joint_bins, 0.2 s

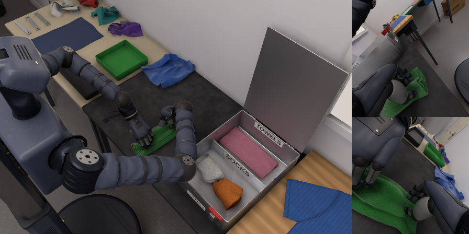R joints 59 26 -79 74 90 -53 -48, 543 -37 823, 1 -4 -100, 7 100 -4, 18, tips 16 34 124, 21 66 125, 4 68 125, -13 64 122, -28 65 110. L joints 64 30 -100 104 76 -34 -22, 386 -30 823, 0 -7 -100, 4 100 -7, 20, tips 15 -34 123, 21 -68 125, 4 -69 125, -12 -65 121, -28 -66 109. Torso joints 738. Base. Camera -38 -738 2062, 41 45 -79, 73 -68 -1

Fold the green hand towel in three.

129 128 128 129 128 127 129 56 128 128 128 128 128 128 128 128 128 128 128 128 128 128 128 129 128 128 129 128 127 129 59 128 128 128 128 128 128 128 128 128 128 129 128 128 128 128 128 128 128 128
